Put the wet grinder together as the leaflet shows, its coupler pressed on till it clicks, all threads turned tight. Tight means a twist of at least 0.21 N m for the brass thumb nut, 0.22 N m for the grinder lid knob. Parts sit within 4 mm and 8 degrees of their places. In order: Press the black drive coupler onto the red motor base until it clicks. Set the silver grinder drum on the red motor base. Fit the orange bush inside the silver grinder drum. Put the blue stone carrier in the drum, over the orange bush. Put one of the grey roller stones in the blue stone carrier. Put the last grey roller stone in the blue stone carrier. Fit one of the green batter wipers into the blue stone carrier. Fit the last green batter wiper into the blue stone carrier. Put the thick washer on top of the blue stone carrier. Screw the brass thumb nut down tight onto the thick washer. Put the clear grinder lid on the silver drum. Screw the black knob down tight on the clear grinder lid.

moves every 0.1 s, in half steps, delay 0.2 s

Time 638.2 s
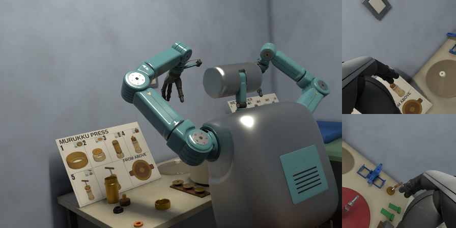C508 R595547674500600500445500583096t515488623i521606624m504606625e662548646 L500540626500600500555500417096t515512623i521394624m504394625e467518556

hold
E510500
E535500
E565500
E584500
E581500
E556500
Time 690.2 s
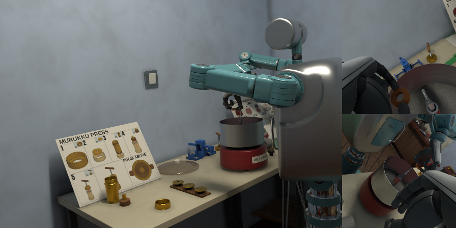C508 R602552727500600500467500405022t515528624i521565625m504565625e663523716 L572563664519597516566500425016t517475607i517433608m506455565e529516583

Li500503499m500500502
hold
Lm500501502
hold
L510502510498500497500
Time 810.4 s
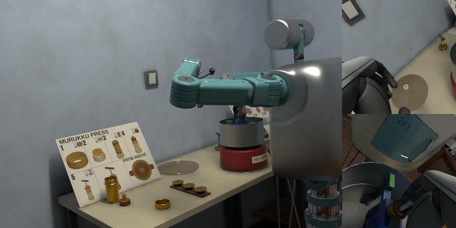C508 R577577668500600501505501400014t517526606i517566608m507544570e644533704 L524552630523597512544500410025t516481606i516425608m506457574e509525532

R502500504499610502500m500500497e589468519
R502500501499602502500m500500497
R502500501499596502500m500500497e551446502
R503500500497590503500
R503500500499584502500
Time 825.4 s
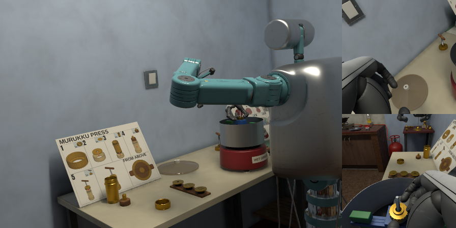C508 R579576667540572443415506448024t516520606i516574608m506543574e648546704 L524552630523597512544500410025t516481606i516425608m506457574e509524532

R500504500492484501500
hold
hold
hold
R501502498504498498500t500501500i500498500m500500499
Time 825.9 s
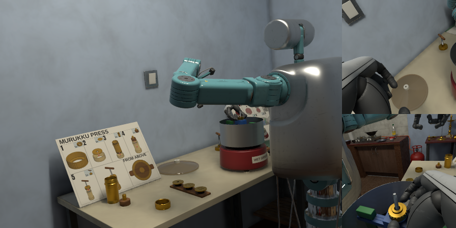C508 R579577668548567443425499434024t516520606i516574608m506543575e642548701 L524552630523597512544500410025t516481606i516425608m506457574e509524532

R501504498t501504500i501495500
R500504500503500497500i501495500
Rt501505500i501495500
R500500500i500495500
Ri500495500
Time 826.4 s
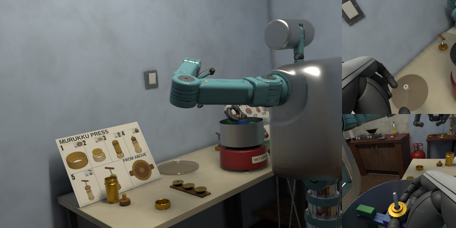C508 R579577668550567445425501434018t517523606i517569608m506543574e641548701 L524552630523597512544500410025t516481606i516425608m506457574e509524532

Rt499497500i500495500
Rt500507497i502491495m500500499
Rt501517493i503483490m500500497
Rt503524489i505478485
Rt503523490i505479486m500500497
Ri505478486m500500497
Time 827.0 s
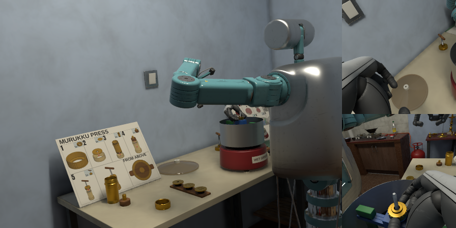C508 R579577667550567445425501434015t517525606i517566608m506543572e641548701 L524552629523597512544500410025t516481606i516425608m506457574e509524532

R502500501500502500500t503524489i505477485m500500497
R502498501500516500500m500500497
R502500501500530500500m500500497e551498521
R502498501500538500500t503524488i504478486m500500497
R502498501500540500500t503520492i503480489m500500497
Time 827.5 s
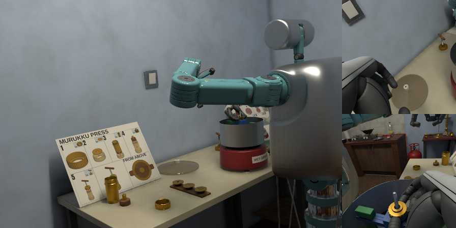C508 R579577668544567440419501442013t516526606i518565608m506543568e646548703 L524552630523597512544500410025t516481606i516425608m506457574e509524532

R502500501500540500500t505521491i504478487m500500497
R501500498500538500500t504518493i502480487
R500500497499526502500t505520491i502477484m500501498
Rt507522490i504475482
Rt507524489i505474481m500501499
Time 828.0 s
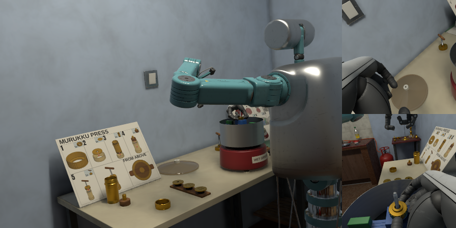C508 R579577668524567430405501469012t514528605i518566610m506544564e661548707 L524552630523597512544500410025t516481606i516425608m506457574e509524532

hold
R498500496
R498500496500508500500
R500500494500520500500
R501502493500530500500
R500502494500534500500t508523490
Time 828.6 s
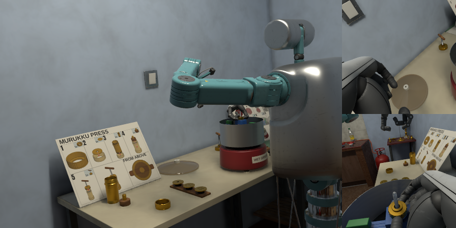C508 R579577668521567429404502473012t514528605i518566610m506545563e664548707 L524552630523597511544500410025t516481606i516425608m506457574e509524532

R498502493500534500500
R498502493500534500500e543484503
R498502493499528502500
hold
Rt510523492i505474480
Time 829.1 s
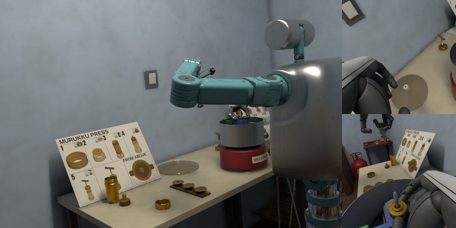C508 R578577668501567426400502500012t512528604i518566610m506545563e674545708 L524552630523597511544500410025t516481606i516425608m506457574e509524532

hold
hold
R497504492500516500500
R497504492500528500500
R498504490500534500500t512523491
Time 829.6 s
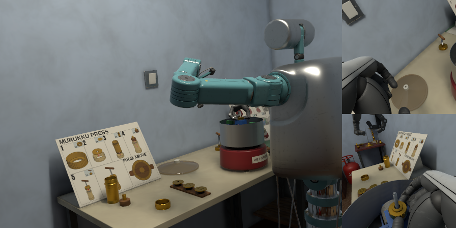C508 R578577668496567426400502507012t512528605i518566610m506545563e676545708 L524552630523597511544500410025t516481606i516425608m506457574e509524532

R497504492500536500500
R497504492500536500500
R497504492500534500500
R495502488500522500500t507524491i506474482
Re499488502
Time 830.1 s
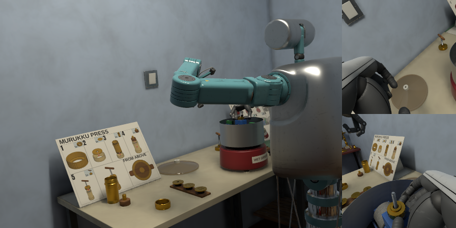C508 R578577668475567430406501534012t512528604i517566610m506545563e684540708 L524552630523597511544500410025t516481606i516425608m506457574e509524532

hold
hold
hold
Rt504512497i503485492
Rt500499500i500499500
R492502491i500501500
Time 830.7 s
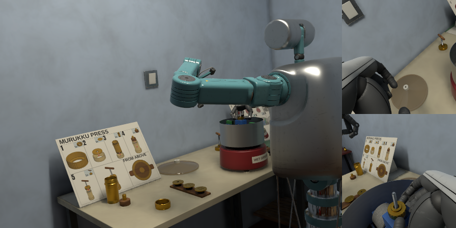C508 R578577668473567431407501538012t511528603i517566610m506545563e684538708 L524552630523597511544500410025t516481606i516425608m506457574e509524532

Rt501498500i500502500
Rt501497501i500502500
R495504493t502496501i500502499
Rt501491503i499509498m500499504
Rt504489504i499507498m500498507
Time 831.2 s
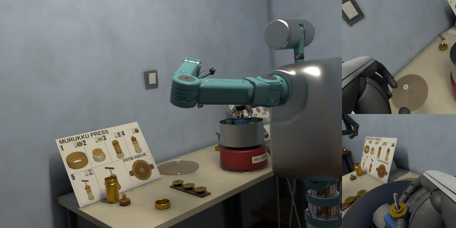C508 R578576667472567431408501538015t509526603i517569610m506545563e684538708 L524552630523597512544500410025t516481606i516425608m506457574e509524532

Rt506489503i499504498m500498508
Rt507492502i500499499m500500506
Rt504498500m500500503
R498500499t500504499m500501504
R498490499t500506499m500501504
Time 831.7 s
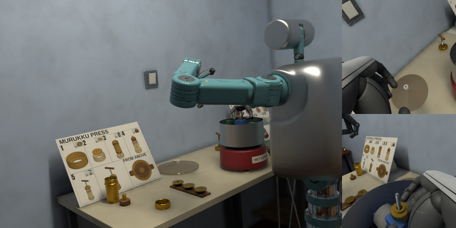C508 R577577667472567431408501538030t517513608i516575608m506543570e684538708 L524552630523597512544500410025t516481606i516425608m506457574e509524532

R498476499m500501505
R500472497t500503500m500501505
Rm500501502
Rm500500499
R499500502
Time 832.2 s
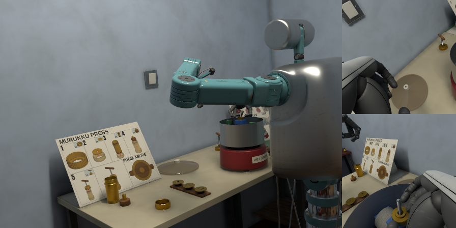C508 R577573667472567431408501538025t517519607i516574608m506544576e684536708 L524552629523597512544500410025t516481606i516425608m506457574e509524532

hold
hold
Lt501501504i500497505m500500504
Lt502509513i501487514m499495523
Lt503520517i503476516m499472544
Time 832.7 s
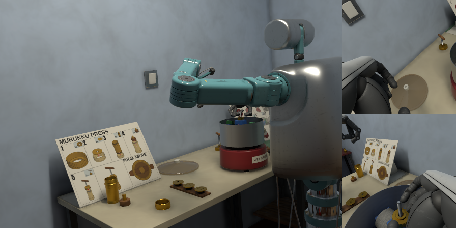C508 R577573667472567431408501538024t517520607i516574608m506544574e684536708 L524552630523597512544500410026t516481607i516425609m506457575e509524532

Lt499527513i505475511m500448545
Lt499523505i506483503m501444528
Lt497513500i505493500m502460508
hold
hold
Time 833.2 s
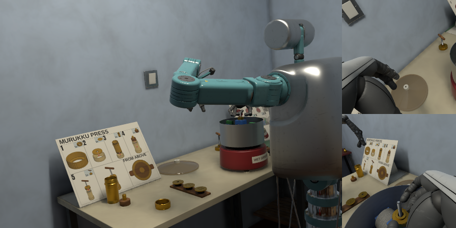C508 R577573667472567431408501538024t517520607i516574608m506544574e684536708 L524552630523597512544500410096t516511624i522394624m506400626e509524532

R505490528504500498500 L490518518499498502500t499494501i501502501m500503500
R507478559511500494500 L477536536497496503500t500488501i500508501m500510500
R509468587521500491500 L467554553498494506500t500484501i500512501m500512500
R511464600528500490500 L460564561495492509500t500487500i500512500m500512500e487506555
R514460605530500487500e503466500 L458570564496490510500t500488500i500511500m500512500e490508563
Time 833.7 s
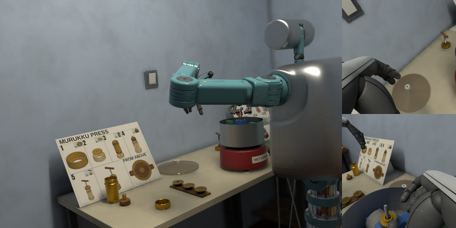C508 R579569677475573437408501538024t517520607i516574608m506544574e686534708 L519559636521597511546500411083t515501624i524403626m507403625e508526538

R516460607530500487500e496464499 L456568568495488512500t500487500i500511500m500512500e491510569
R513458607532500488500 L458570567495488512500t500492500i500512500m500512500e494514571
R511462606533500486500 L458572567494488510500t500494500i500511500m500512500
R511462606533500486500 L456572568495488509500t500497500i500505500m500505500
R511462600530500487500 L458572570495488509500i500505500m500504500
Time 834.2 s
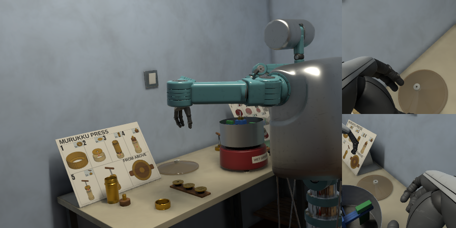C508 R583559706484590459408501539024t517520607i516574608m506544574e684526708 L508577653512599507555499416050t515485624i524420626m507421625e506529556

R512468587522500490500 L459572568495488512500t500497500m500502500
R507476568515500495500 L461572566495488512500t500498500i500502500
R506488539 L462570565494490510500t501486498i500507499m500507499
L465568562495490509500t500498500i500502500m500501500e528528583
R502500501501502498500 L471560552496492507500i501500500m500499500e529524570
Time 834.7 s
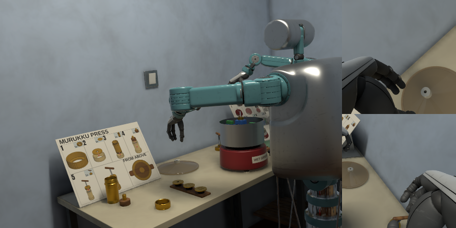C508 R585553726491596475408501539024t517520607i516574608m506544574e679522708 L498595670504600502563499422039t516480624i524426625m507427625e509536577

L479548540498494506500i500497500
L489528522
L495510509
L499500502t500501500
hold
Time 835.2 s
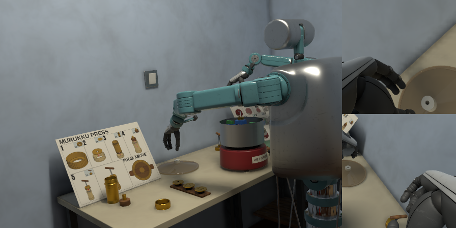C508 R585553726491597476408502539024t517520607i516574608m506544574e679522708 L493606678500600499566499425040t515480624i524426625m507426625e514541589

hold
L506520505
L512542511
L515552513
L511548512
L509542508
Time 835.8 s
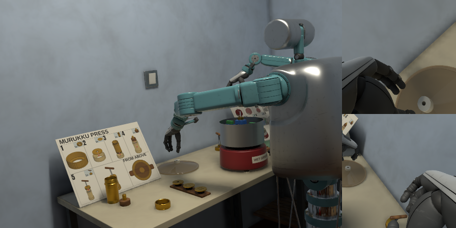C508 R585553726491597476408502539024t517520607i516574608m506544574e679522708 L495611680500600500566500425040t515481624i524426625m507426625e516545591

L505538504t500497500i500502500m500502500
L503534503503500500500t500495500i500504500m500505500
L500532500t500495500i500504500
L500520500t500495500i500504500m500505500
Lt500496500i500504500m500505500
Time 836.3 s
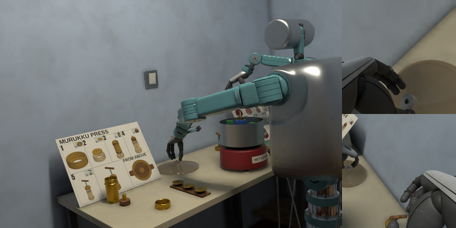C508 R585553726491597476408502539024t517520607i516574608m506544574e679522708 L496621681500600500566500425034t515477624i524428625m507429625e519551593

Lt500496500i500504500
Lt500501500i500504500m500505500
Lt500501500i500504500m500505500
Li500504500m500505500
Li500504500m500505500
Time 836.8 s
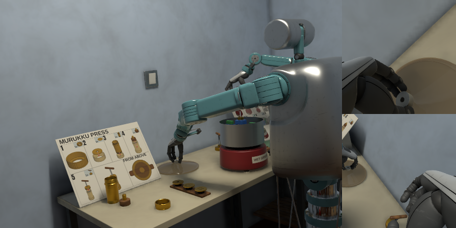C508 R585552726491597476408502539024t517520607i516574608m506544574e679522708 L496623681500600501566501425027t515475625i524434625m507434625e519551593

Li500504500m500506500
Li500504500
Li500505500m500506499
Li500505500m500507499
Li500501500
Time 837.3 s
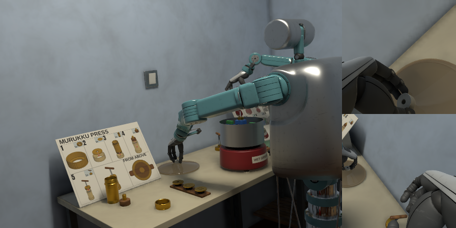C508 R586553726491597476408502539024t517520607i516574608m506544574e679522708 L496622681500600501566501425025t515479625i524440625m507439626e519551593

Lt500491498i500502499m499502499
L498502499t501481496i499505498m499505497
L498496499t502472492i498509496m499509495
L501480498t502472492i498511496m499511495
L503454500m499512495e488468495
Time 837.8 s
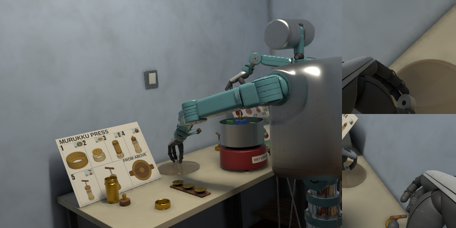C508 R586553726491597476408502539024t517520607i516574608m506544574e679522708 L496622681500600501566501425021t515478625i524442625m506441625e519551593

L508428497i497512496
L518408495i497513495
L531400492
L535396491
L540398487e488442484
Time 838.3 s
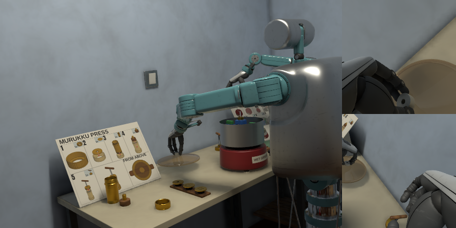C508 R585552726491597476408502539024t517520607i516574608m506544574e679522708 L499607680500600501566501425020t515476624i524441626m505441626e514541589

L543398487e492440488
L546400487e497446492
L550402488e501448496
L554406486e504448498
L560408486
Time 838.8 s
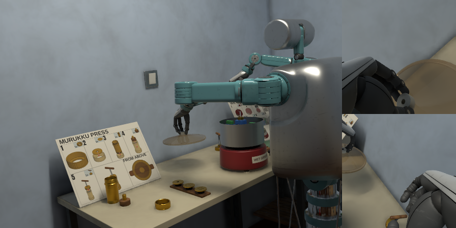C508 R585552726491597476408502539024t517520607i516574608m506544574e679522708 L510581677500600501566501425020t515476624i524442625m505441626e513527586

L567416487
L574422488
L584432489
L593444488
L600456489e527460526
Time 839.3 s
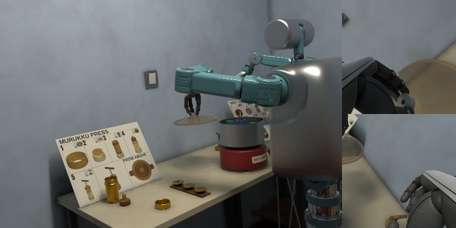C508 R585553726491597476408502539024t517520607i516574608m506544574e679522708 L527559674500600501566501425020t515476624i524442625m505441626e515515587

L603466489e533458532
L606472491
L606480491
L607488493
L606500494
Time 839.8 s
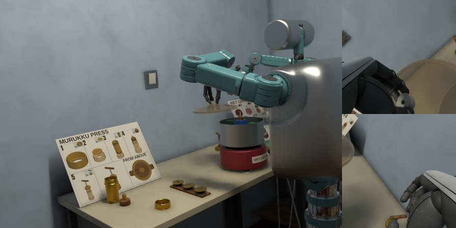C508 R585553726491597476408502539024t517520607i516574608m506544574e679522708 L553549671500600501566501425020t515476624i524442625m505441626e524506596

L595508495
L576514498
L549512498
L523506498
hold
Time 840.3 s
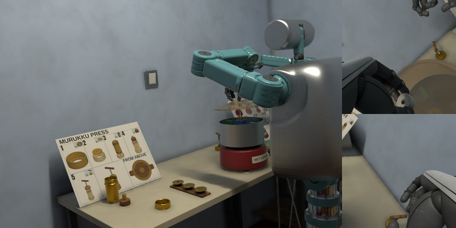C508 R586553726491597476408502539024t517520607i516574608m506544574e679522708 L577550670500600501566501425020t515476624i524442625m505441626e535504607

hold
L500500500
R500500500
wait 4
L500512500500500503500
L498526499503500505500
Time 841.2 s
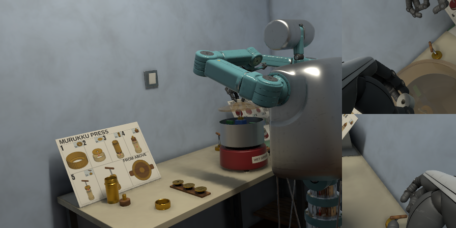C508 R585553726491597476408502540024t517520607i516574608m506544574e679522708 L578551669500600501566500425020t515476624i524442625m505441626e535504607

L498530499
L497526500i497514494e497504500
L500524500
L500524500
L500526500
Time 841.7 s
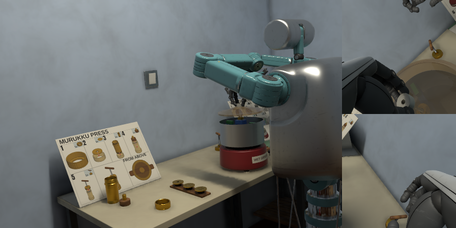C508 R585552726491597476408501539024t517520607i516574608m506544574e679522708 L578557669498600502566503425020t515476624i524442625m505441625e535506608

L500524500
L500522500
L500522500
L500514500
hold
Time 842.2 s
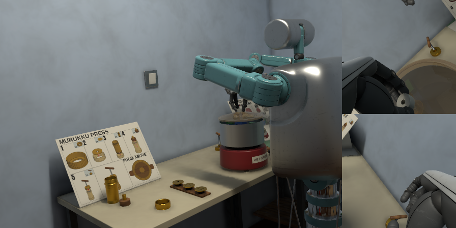C508 R585553726491597476408502539024t517520607i516574608m506544574e679522708 L578564669498600502566503425020t515476625i524442625m505441625e534510609

hold
L500504500
L500512500
L500516500
L500514500
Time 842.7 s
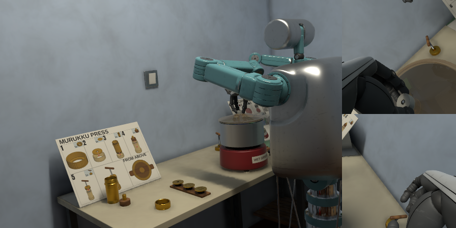C508 R585552726491597476408502539024t517520607i516574608m506544574e679522708 L578566669498600502566503425020t515476624i524442625m505441625e534511609

hold
L500502500
hold
hold
R514526491503498500500t499496500i499504499 Lt501487497i498507497m500506497
R528554480504494498500 Lt499500500i500501500m500501500
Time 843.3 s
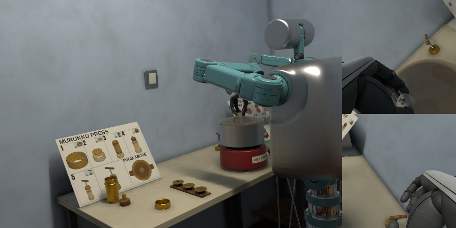C508 R585553726491597476408502539024t517520607i516574608m506544574e679522708 L578568669498600502566503425020t515476625i524442625m505441625e534512610

R542578470507492498500t499496500e552524495 Lt500501500i500499500m500499500
R549588465511490496500i500502500 L498496499t500501500i500498500m500498500
R555594461511488496500 L493478496t500501500i500498500m500498500
R558594461511486496500 L483458496500502500500t500502500i500497500m500497500
R560594462512486495500 L458456490500506500500t501505500i500489500m500490500
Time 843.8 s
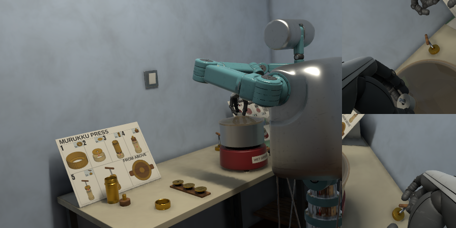C508 R596572719495598483406501533030t516516607i516578607m506544574e692528706 L577566669498600502566503425025t514479625i524439625m505439626e534511609

R560592462512488495500 L431464482500510500500t501502500e448484438
R558592461511488496500 L406472477498516499500t501499500m501493500
R558592461513488498500 L396474473498520499500t500496500
R557594465513488498500 L392478472498520499500
R555592468511488496500 L389480472497520500500
